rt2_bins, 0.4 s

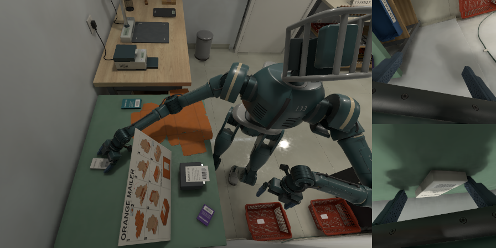R 549 -697 18, 60 -41 -69, 56 83 -1, 106. L 399 128 130, 24 1 -97, 0 100 1, 110. Base. Camera 678 -204 901, -51 -18 -84, -41 91 5

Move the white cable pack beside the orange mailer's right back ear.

0 112 125 128 128 128 128 23 128 128 128 128 128 128 0 128 128 128
